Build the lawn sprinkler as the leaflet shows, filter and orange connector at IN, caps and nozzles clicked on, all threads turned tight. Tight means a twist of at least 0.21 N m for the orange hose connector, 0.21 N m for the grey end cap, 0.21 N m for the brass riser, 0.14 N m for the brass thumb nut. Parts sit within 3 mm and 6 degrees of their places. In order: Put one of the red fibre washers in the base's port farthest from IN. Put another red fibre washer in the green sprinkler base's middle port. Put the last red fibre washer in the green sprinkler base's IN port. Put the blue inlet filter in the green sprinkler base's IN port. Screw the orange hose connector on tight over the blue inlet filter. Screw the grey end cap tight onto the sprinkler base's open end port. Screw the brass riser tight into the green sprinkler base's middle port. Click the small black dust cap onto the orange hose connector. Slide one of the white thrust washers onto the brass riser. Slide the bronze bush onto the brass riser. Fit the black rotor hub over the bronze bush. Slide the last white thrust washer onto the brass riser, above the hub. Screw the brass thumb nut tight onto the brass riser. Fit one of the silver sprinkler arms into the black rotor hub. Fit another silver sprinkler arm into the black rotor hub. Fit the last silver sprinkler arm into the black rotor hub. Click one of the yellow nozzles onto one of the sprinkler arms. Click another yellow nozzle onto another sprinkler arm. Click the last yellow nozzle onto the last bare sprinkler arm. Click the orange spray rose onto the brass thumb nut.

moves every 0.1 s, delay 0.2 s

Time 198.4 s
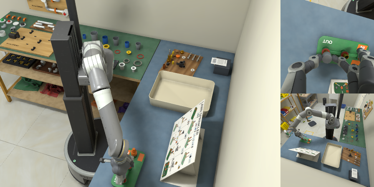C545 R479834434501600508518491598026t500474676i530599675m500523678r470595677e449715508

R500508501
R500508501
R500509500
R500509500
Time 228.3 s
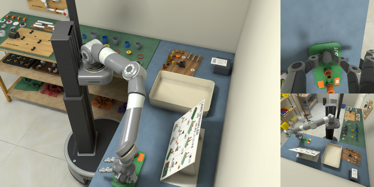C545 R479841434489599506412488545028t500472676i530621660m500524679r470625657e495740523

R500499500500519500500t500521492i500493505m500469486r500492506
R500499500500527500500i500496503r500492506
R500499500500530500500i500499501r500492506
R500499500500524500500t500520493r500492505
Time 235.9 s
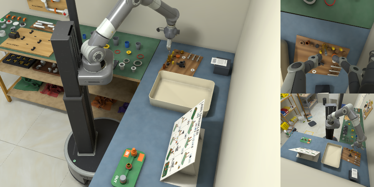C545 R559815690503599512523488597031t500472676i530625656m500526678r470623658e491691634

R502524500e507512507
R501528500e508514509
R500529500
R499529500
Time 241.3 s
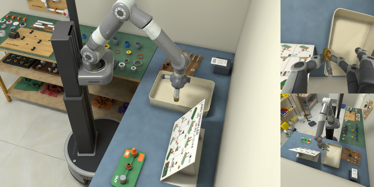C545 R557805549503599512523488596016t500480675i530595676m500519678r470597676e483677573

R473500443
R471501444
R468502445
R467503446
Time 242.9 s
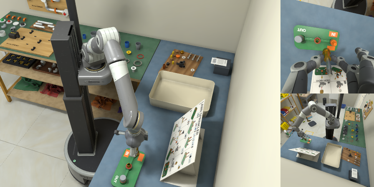C545 R494817459503599512524488596016t500480675i530595676m500519678r470597676e463693528

R497508498e493504493
Re498501499
hold
hold
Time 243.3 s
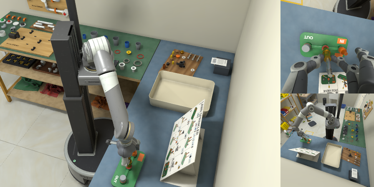C545 R487825453503599511524488596016t500480675i530595676m500519678r470597676e454699520

hold
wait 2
R500499501
hold
hold
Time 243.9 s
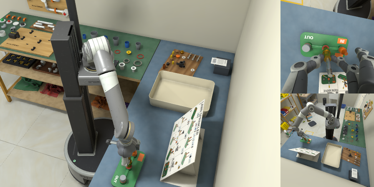C545 R487824453503599511525489596016t500480675i530595676m500519678r470597676e454699521

hold
R499502501
R498506501499500500500
R499508501
R500508501
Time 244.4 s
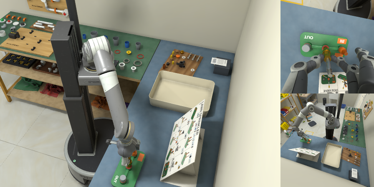C545 R486825453503599511524489596016t500480675i530595676m500519678r470597676e454699521

R500509500
R500509500
R500506501
hold
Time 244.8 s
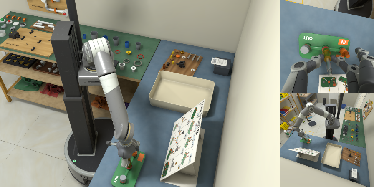C545 R486829453503599510524490596016t500480675i530595676m500519678r470597676e455700519

hold
R500501501500518500500
R499501501500537500500
R499501501500548500500
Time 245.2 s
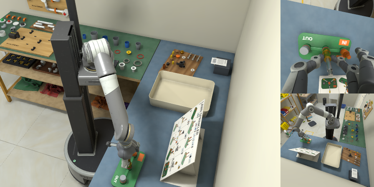C545 R486830453503599510525490596016t500480675i530595676m500519678r470597676e455701519

R499501501500554500500
R500501502500556500500
R500501502501556500500
R500501502501556500500
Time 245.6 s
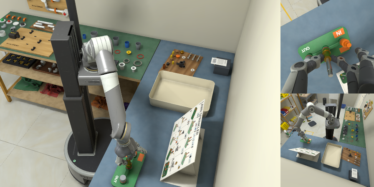C545 R486830454508600505580490559016t500480675i530595676m500519678r470597676e458698522

R500501502500556500500
R500501502500555500500e528498516
R501501501500554500500
R501501501500553500500t500517493m500471486r500499500
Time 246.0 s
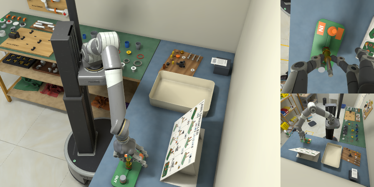C545 R486830454510599497597490478016t500480675i530595676m500519678r470597676e466695528

R501501501500553500500
R501501501500553500500
R501501501500553501500r500499500
R501501501500553501500
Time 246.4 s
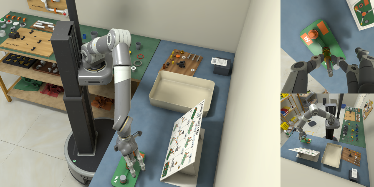C545 R486830454504599491540490409016t500480675i530595676m500519677r470596676e483698536

R501501500500554500500
R501501500500554500500
R501501500500553501500
R500501500500553501500e527531508
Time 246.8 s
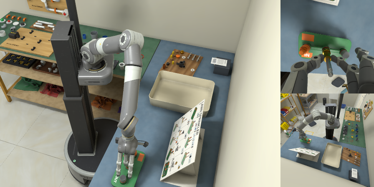C545 R486830454497600491470490405016t500480675i530595676m500519677r470595676e494704541

R500501499499555500500
R500501499500556500500
R500501499500556500500
R500501499500556500500
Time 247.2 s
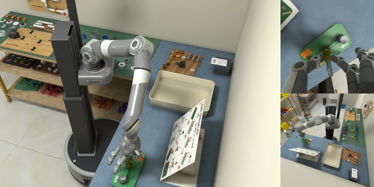C545 R487830454491599496410490458016t500480675i530595676m500519677r470595676e505717544

R499501499500556500500
R499501499500556500500
R499501500500556500500e505526494
R499501500500553500500
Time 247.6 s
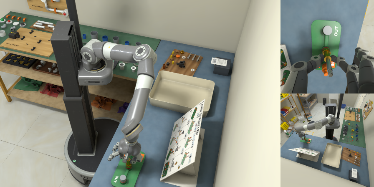C545 R487831454491600504410490542016t500480675i530595676m500519677r470595676e509729542

R499501500500547500500
R499501500501533500500
R499501500501515500500
hold
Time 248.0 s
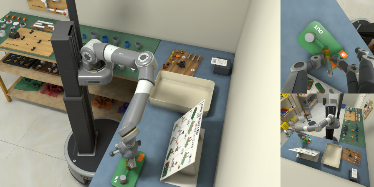C545 R486831454497600509467491594016t500480675i530595676m500519677r470595676e511738541

hold
Rt500513495m500477490
R500501501500498500500t500504499m500492498
Rt500499500m500501500
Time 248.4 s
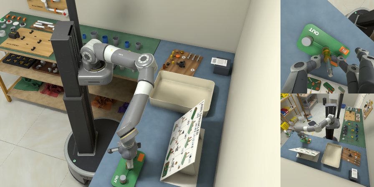C545 R486831453498599510480490598016t500480675i530595676m500519677r470595676e511740540

R500501500500496500500t500498500m500502500
R500501500500482500500t500497500m500503500
R500501501500467500500t500497500m500503500
R501500501500456500500
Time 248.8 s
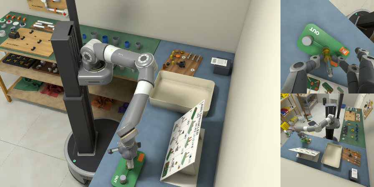C545 R486831453498600510474490596021t500478675i530595676m500522678r470595676e511739540

R501499501500450501500
R501499501500447501500t500499500i500508496r500509496e498481506
R501499501500446500500t500498500i500517490m500501500r500517491
R500499501500447500500i500521487r500517490
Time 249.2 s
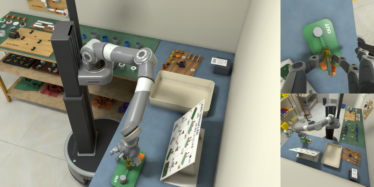C545 R486831454492599506419490557025t500475676i530595676m500524678r470595676e510732542

R499499502500447501500i500519487r500516489
R500500502500447501500i500514490r500515489
R500500501500447500500i500509493e487474502
R499499501500447500500r500507494
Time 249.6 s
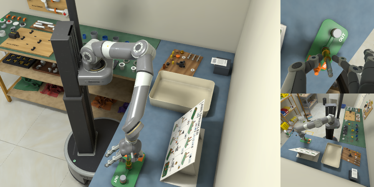C545 R486831454489599498403489478028t500473676i530617663m500525678r470614665e507722544

R499499501500447500500i500502498
R499499501500447500500i500501499r500502498
R498500500500447500500
R498500500500447500500i500503497
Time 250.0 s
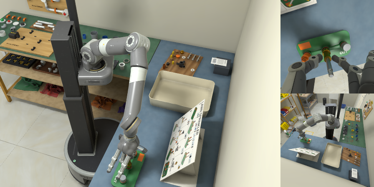C545 R486831454494599491450489414028t500473676i530623658m500525678r470623658e499709543

R499499500500447500500
R499499500500447500500
R499499500500447499500
R499499499500447499500e468492483
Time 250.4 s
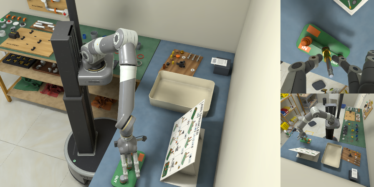C545 R486831454503599489529489405028t500473676i530623659m500525678r470625656e485699538

R499500499500447500500
R500500499500447500500
R500500499501447500500
R499499499501447500500
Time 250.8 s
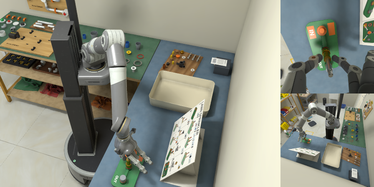C545 R486831454510599494590489457028t500473676i530623659m500525678r470625656e471695531

R500500500501447499500
R501500500500447499500
R500500499500446500500
R500500499501447500500
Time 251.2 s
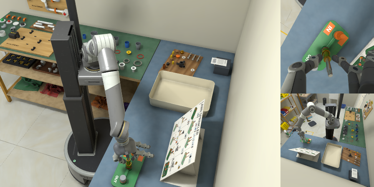C545 R486830454511599504592488536028t500473676i530623659m500525678r470625656e460697524

R501500499501448500500t500504500i500502498m500496500e494509491
R501500500500453500500m500495500
R501500501500460500500t500504500m500495500e486507491
R501500500500477500500t500504500m500495500
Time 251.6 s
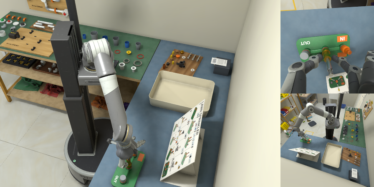C545 R486830454504599511537488592025t500475676i530622659m500523678r470625656e455700519

R500500500500496500500t500499500m500495500e492502496
R501500501500518500500t500503499m500494498r500499501e494499499
R500500501500536500500t500510496i500499500m500484493r500494505
R498500500500547500500t500518493i500496503m500475488r500493506
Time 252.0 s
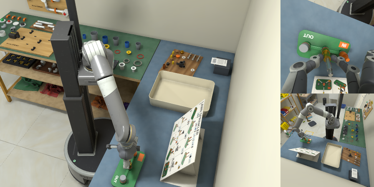C545 R486830454501599512515488598020t500476676i530622660m500519679r470625656e451702517

R499500500500554499500t500519492i500493506m500473487r500493506
R499499501500556499500t500519493i500494505m500473487r500492506
R499499501500556500500t500518493i500495503r500492506
R500499501500555500500i500496503r500492506
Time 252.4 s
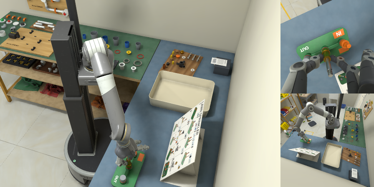C545 R486831454510599507577488562016t500478675i530614666m500518677r470618662e451700519

R500499502500554500500i500497502r500492505
R500499502500553500500r500492505
R500499501500553500500r500492505
R500499502500554500500r500492505
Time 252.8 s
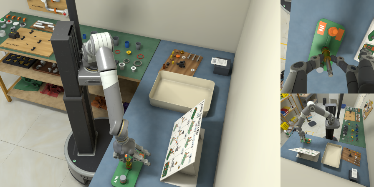C545 R486831454512599498598488484016t500478675i530608670m500518678r470608669e458695524

R500499501500554500500i500499501r500493504
R501499501500553500500
R501499501500553501500e540509519
R501499501500553501500i500500499r500498500
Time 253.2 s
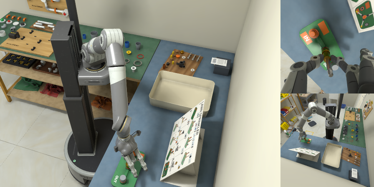C545 R486831454507599490554488417016t500478675i530608670m500518678r470600675e469694531

R501499501500554500500
R501499501500554500500r500498501
R501499500500553501500r500497501
R501499500500553501500
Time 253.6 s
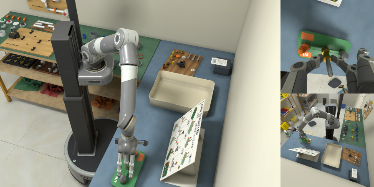C545 R486831454498599488475488404016t500478675i530603673m500518678r470597675e486699538

R500499500499555500500
R500499500499556500500
R500499500500556500500
R500499499500556500500
